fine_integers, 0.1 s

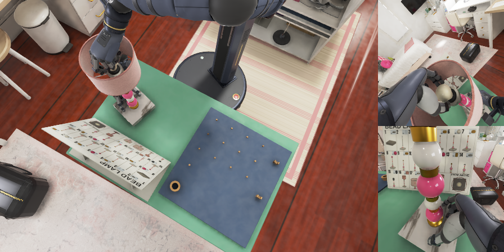R 551 42 43, -14 57 -81, 97 23 0, 59, tips 16 -4 124, 15 97 125, 6 43 75, -10 41 66, -22 39 59. L 548 59 396, 0 -1 -100, -98 -19 0, 47, tips 16 -16 124, 24 -78 126, 6 -78 126, -10 -40 66, -22 -39 59. Base. Camera 602 554 1081, -18 -24 -95, -80 60 0
55109,4184,4250,-16158,-20431,-5178,5936,1595,-395,12444,1484,9743,12493,620,4340,7457,-978,4072,6623,-2156,3916,5919,54800,5897,39604,24208,-19925,107,4684,1554,-1602,12442,2372,-7773,12580,645,-7799,12573,-1025,-3995,6582,-2169,-3937,5934,0,0,0

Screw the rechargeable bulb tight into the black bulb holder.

54911,3856,2995,-16204,-20541,-5121,5748,413,-312,12367,1382,9623,12467,621,4342,7467,-979,4074,6636,-2139,3917,5922,54993,5707,39461,28510,-13121,33,4676,1550,-1618,12442,2418,-7799,12581,642,-7771,12573,-1033,-4011,6551,-2146,-3902,5940,-4,-5,2
